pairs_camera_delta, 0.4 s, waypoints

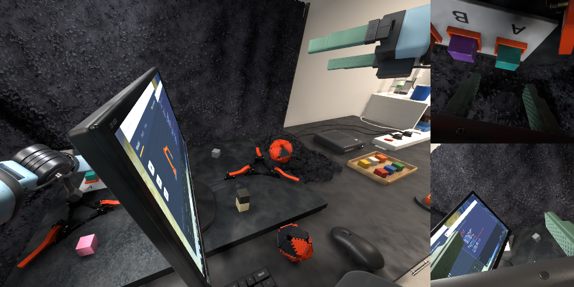R 212 -165 310, -67 -20 71, 74 -7 67, 110. L -436 79 554, -28 15 95, -94 15 -30, 58. Base. Head -31 29. Camera 1188, 0 -87 -48

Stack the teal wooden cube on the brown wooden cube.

R: position x=+0 y=+0 z=+0 | L: position x=-4 y=+27 z=+23 rotation rx=-0.3 ry=+0.4 rz=+0.2 | base forward=+0 left=+0 turn_left=+0.0
